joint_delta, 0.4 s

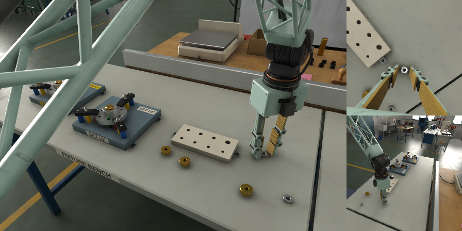R joints 10 53 85 0 42 -54, 912 -150 28, 0 0 -100, 70 -71 0, 41. Torso joints 159. Base. Camera 287 -204 579, 69 43 -58, 50 -86 -5

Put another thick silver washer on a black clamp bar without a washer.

R500501501500498505473 B500500500
